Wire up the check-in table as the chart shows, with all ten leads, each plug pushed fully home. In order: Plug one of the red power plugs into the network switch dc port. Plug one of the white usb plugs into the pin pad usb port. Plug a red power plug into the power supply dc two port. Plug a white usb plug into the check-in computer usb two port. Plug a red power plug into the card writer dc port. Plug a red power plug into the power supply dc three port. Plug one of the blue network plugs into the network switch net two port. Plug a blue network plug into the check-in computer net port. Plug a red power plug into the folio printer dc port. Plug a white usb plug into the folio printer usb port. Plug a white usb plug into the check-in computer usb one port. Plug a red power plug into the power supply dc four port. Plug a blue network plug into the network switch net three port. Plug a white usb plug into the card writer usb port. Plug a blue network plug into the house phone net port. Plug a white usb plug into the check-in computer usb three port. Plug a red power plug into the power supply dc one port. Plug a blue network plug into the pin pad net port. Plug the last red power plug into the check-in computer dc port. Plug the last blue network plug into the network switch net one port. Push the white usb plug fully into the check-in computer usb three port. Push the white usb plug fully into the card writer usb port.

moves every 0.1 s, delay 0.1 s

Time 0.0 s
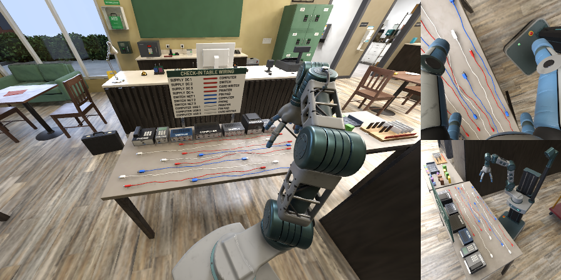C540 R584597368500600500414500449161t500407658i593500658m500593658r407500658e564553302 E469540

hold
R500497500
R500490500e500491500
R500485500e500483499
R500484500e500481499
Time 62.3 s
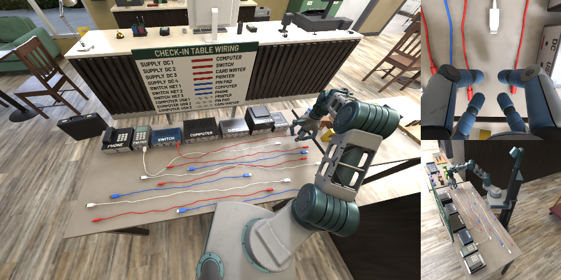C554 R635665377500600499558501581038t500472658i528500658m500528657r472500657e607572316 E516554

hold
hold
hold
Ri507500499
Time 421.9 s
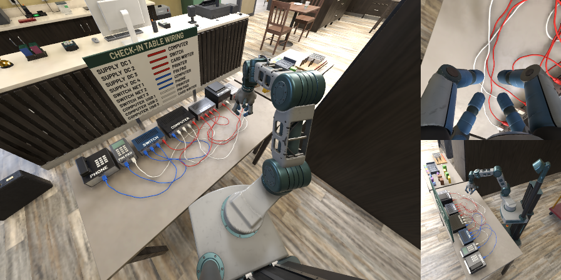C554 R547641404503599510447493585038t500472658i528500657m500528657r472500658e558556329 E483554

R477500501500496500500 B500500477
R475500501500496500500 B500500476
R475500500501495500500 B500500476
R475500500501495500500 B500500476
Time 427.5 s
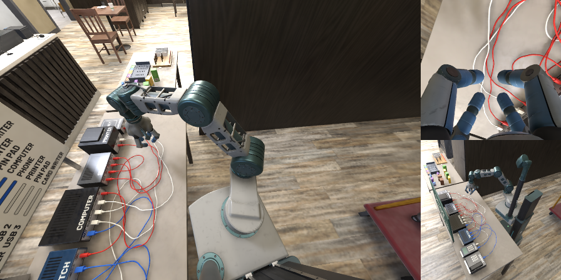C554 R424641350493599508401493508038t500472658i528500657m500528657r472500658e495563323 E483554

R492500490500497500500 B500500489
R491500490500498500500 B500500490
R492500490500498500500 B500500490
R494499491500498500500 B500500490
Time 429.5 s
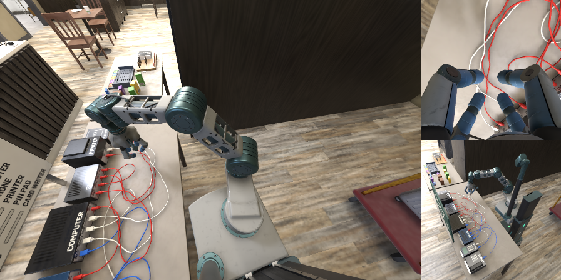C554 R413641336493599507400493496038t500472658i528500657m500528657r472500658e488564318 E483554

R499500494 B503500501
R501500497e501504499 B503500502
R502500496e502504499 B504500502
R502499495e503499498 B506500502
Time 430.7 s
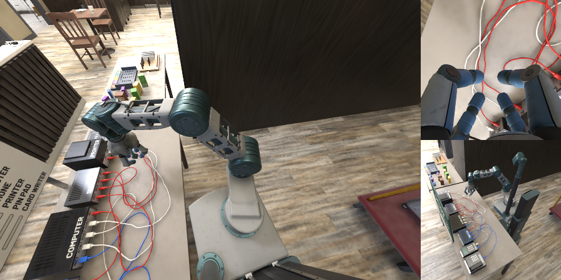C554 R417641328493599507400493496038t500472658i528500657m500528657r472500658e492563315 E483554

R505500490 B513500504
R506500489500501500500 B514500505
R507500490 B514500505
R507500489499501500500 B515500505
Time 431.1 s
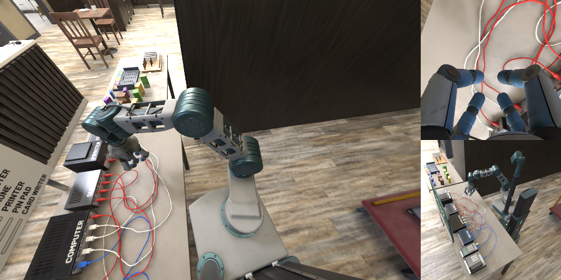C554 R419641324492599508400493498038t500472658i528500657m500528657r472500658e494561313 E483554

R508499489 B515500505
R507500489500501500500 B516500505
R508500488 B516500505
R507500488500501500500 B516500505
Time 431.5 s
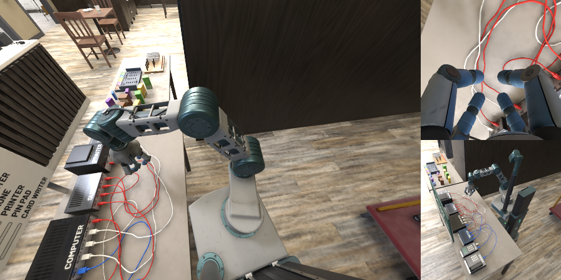C554 R422641319492599508400492499038t500472658i528500657m500528657r472500658e497560311 E483554

R508500488 B517500505
R508500487500501500500 B517500505
R508500488 B517500506
R507499487500501499500 B517500506
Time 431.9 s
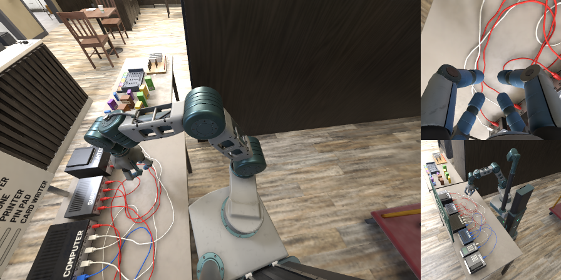C554 R426641314492599508400492501038t500472658i528500657m500528657r472500658e500558309 E483554

R507500487499502499500 B517500506
R507500488 B517500505
R508500488500501500500 B517500505
R508500488 B516500505
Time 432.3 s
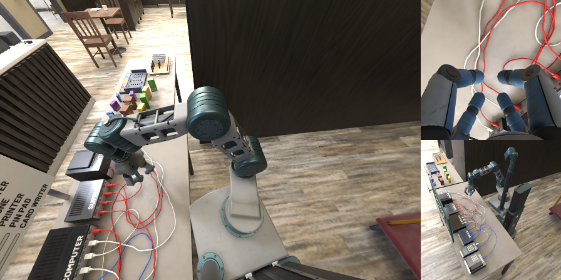C554 R429641308493599508400493503038t500472658i528500657m500528657r472500658e503557308 E483554

R507500488500501500500 B516500505
R507500488 B516500505
R507500489500501500500 B516500505
R507500489500501500500 B515500505
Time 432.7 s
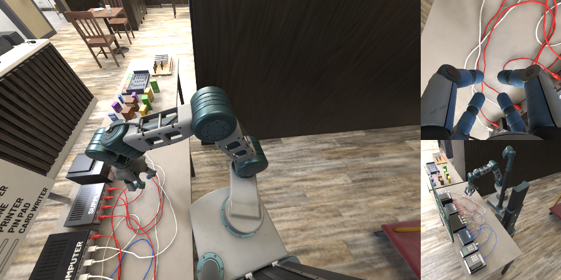C554 R432641303493599508400492504038t500472658i528500657m500528657r472500658e505556305 E483554

R507499489500501500500 B515500505
R506499489 B514500505
R505500490500501500500 B513500504
R505500490 B513500504
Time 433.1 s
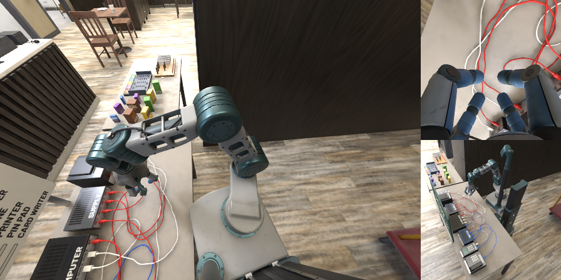C554 R435641298493599508400492506038t500472658i528500657m500528657r472500658e507555304 E483554

R505500491499501500500 B513500504
R505500492e504502497 B512500504
R505500492500501499500 B510500503
R505500493 B509500503
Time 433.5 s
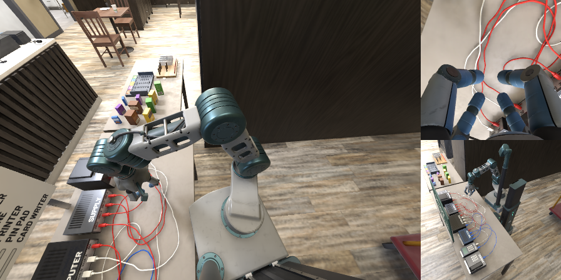C554 R436641295493599508401493507038t500472658i528500657m500528657r472500658e508555303 E483554

R504500494500501500500 B509500503
R503500495 B509500503
R503499495 B508500502
R503500495 B506500502
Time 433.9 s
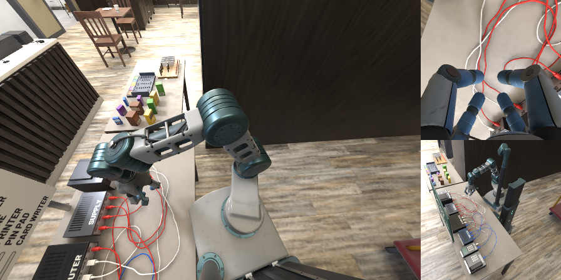C554 R438641293493599508401492508038t500472658i528500657m500528657r472500658e509555302 E483554

R503500496500501500500 B505500501
R502500497 B504500501
R501500499 B503500501
R501500499 B502500501
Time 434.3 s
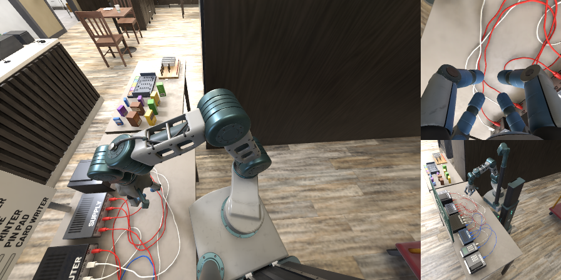C554 R439641291493599508401492509038t500472658i528500657m500528657r472500658e510555302 E483554

R502500500
hold
hold
hold
R495504511500494500500t500502499i498500499m500498499r503500498
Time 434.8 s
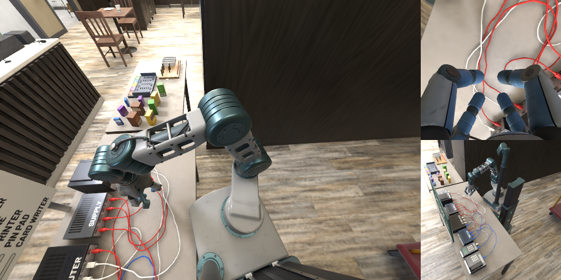C554 R439641291493599508401492509038t500472658i528500657m500528657r472500658e510555302 E483554

R488508524499488499500t500506498i491500497m500491497r510500496
R482512537498483498500t500503499i496500499m500496499r505500498
R478514544498478498500t500506497i490500496m500490496r510500496
R475516550498475498500t500498501i503500502m500503502r496500502
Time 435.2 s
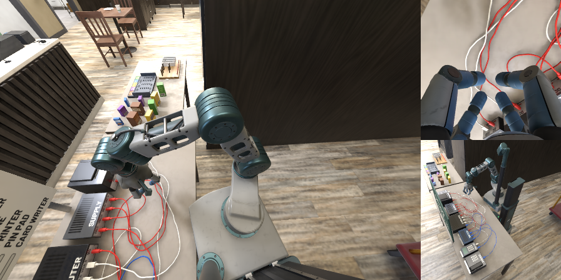C554 R434645303494600505401495489028t500476656i522500656m500523656r479500655e504557308 E483554

R473518554499473498500
R471519556499473498500t500497502
R471518555499473498500
R472517554500473498500e465529526
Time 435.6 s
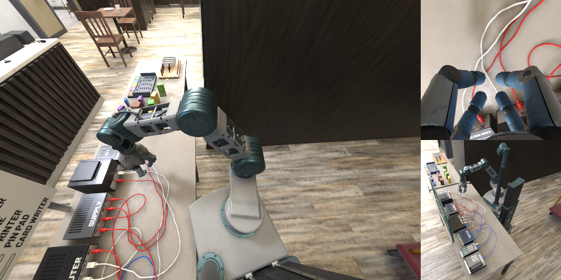C554 R422652326497600501412498452032t500474657i525500657m500525657r475500657e490565318 E483554

R473517551500475498500
R475516547500481499500
R475515541501488500500
R474514533
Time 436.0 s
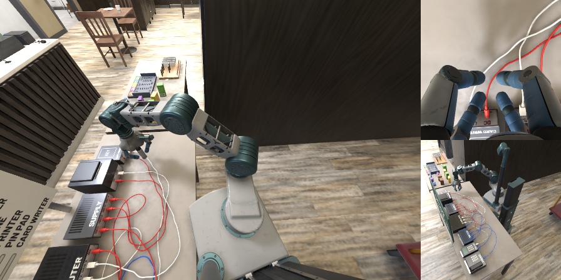C554 R410661349501600499433499426032t500474657i525500658m500526658r475500657e477577328 E483554

R472513524501499501500
R472512512
R473512503
R480513498
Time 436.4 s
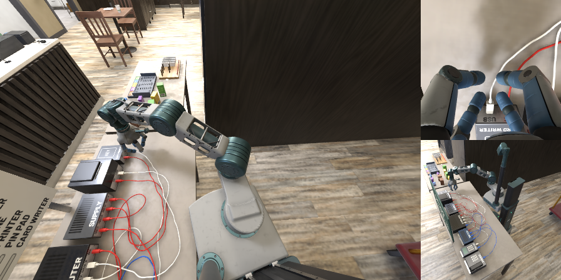C554 R399666355500600499434499425033t500474657i525500658m500526658r475500657e465586332 E483554

R488515498501500500500
R495514499
R498510499
R499506500
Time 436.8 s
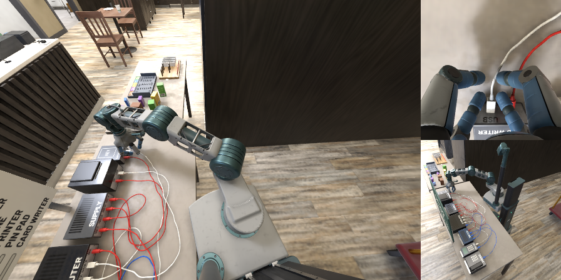C554 R395672355501600500434500425033t500474657i525500658m500526658r475500657e461590331 E483554

R500502500
hold
hold
Rm500494501r506500501
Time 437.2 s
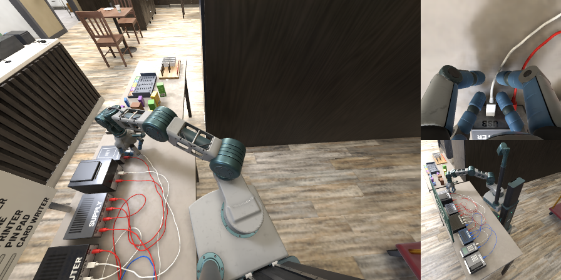C554 R395672355500600500434500425032t500474657i525500658m500526658r475500657e461591331 E483554

hold
hold
Rm500494500r506500500
Rm500494500r506500500
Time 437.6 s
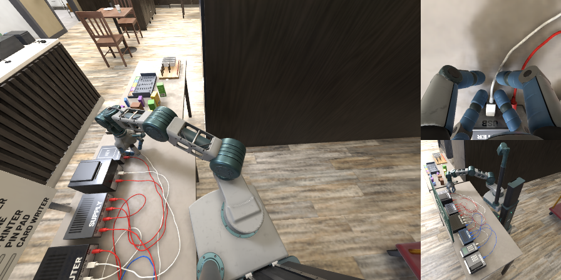C554 R395672355500600500434500425026t500474657i525500658m500519659r481500658e461591331 E483554

Rm500494500r506500500
Rm500493499r506500500
Rm500494499r506500499
hold
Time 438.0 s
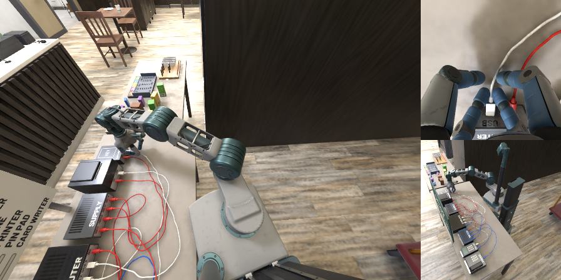C554 R395672355500600500434500425021t500474657i525500658m500514659r487500659e461590331 E483554

Rm500495498
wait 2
R499499501500500501500
R497499502500500502500
R496499502500500504500m500492497
R495499500500500505500m500489495r504500498
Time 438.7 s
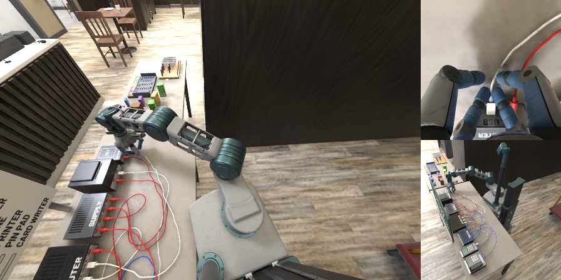C554 R395672356498600500434498425020t500474657i525500658m500513659r488500659e462590332 E483554

R494499499m500488494r507500497
R492499498500500502500m500487493r509500496
R491500498m500487493r511500495
R491500498500499502500m500487493r512500494
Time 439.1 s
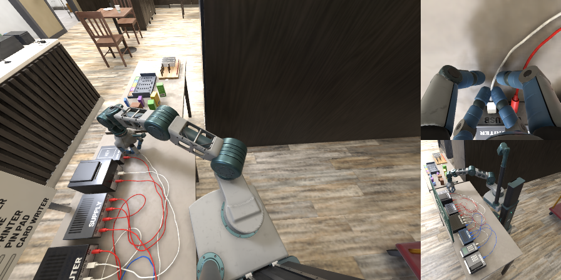C554 R394672356496600499434497425019t500474657i525500658m500512658r489500658e462590332 E483554

R490500498r512500494
R491500498r513500493
R495499498
R500498499
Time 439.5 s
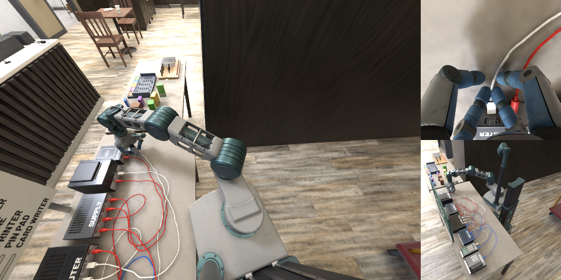C554 R394673355495600499434496425018t500474657i525500658m500512658r489500658e462590332 E483554

R500499499
R499500499m500497499r502500499
R499500500m500495498r503500498
R499499500m500493497r505500498
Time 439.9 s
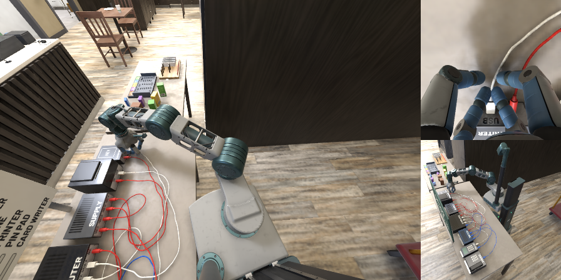C554 R394672355494600499434496425019t500474657i525500658m500512659r488500658e464589332 E483554

Rt500499500i501500500m500508498r490500499
R499500500t500498500i503500500m500520497r480500498
Rm500522497r477500497
R500500500i502500500m500515499r485500499
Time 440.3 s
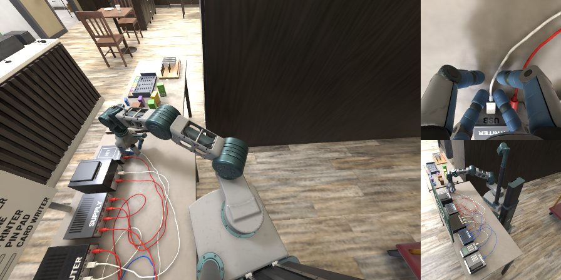C554 R394672355494600500435496425036t500473657i527500658m500527657r473500657e464589332 E483554

Rm500503500r498500500
R502499501m500497501r504500501
R502499500m500496501
R503498500m500497501
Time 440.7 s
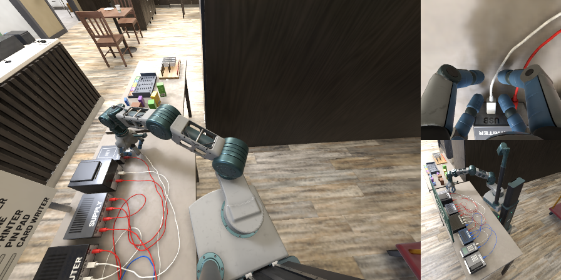C554 R395672356494600500435496425039t500472657i528500658m500530657r471500657e465589332 E483554

R504496500
R506491500e508496500
R511486500e510493501
R521484501500500499500
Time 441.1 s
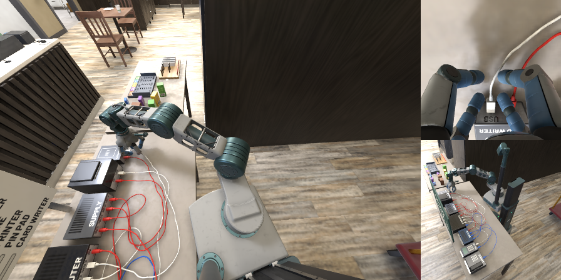C554 R398668356494600500434496425037t500472657i528500658m500528657r472500657e468586332 E483554

R532483500
R542481498500500498500
R549477496
R553474495500500497500
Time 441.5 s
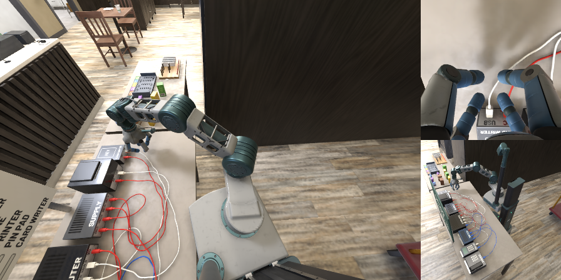C554 R417659355496600500434497425037t500472657i528500658m500528657r472500657e483575331 E483554

R554473495
R549474496499500497500
R543477496499500497500
R534482496
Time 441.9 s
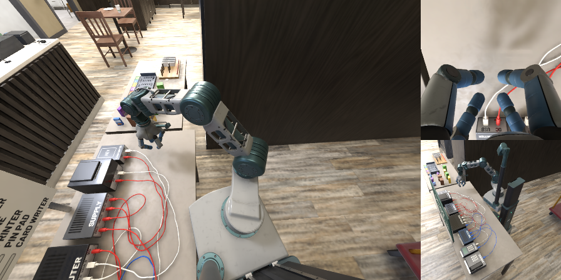C554 R437649353498600500434499425037t500472657i528500658m500528657r472500657e501564327 E483554

R526486497499500498500
R515492499
R505497500
R500500500500500499500
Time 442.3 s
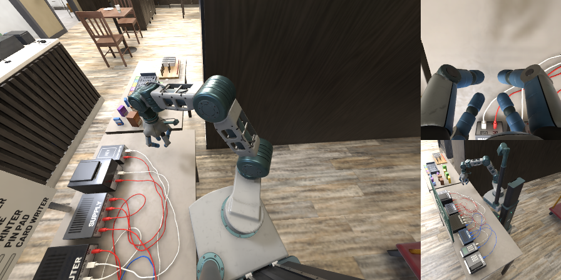C554 R442646352500600500434499425037t500472657i528500658m500528657r472500657e507561326 E483554

hold
R500500500
hold
hold
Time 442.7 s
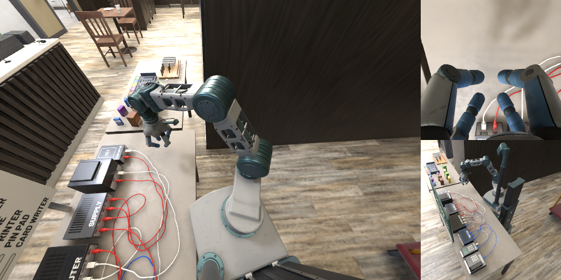C554 R442646352500600500434500425037t500472657i528500658m500528657r472500657e506561326 E483554

hold
hold
hold
hold
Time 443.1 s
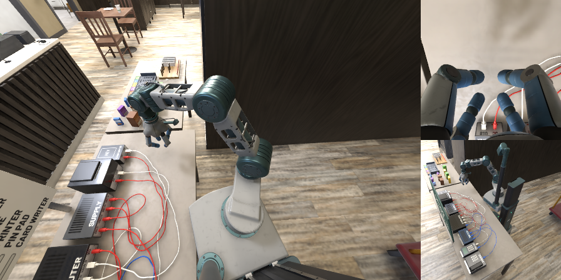C554 R442646352500600500434500425037t500472657i528500658m500528657r472500657e506561326 E483554

hold
hold
hold
hold
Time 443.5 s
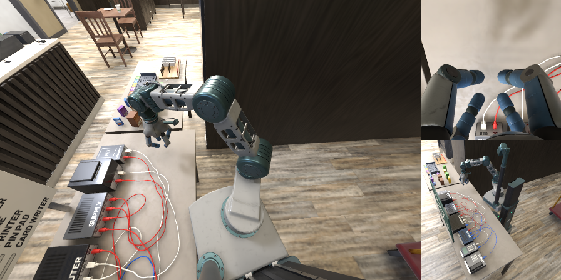C554 R442646352500600500434500425037t500472657i528500658m500528657r472500657e506561326 E483554

done
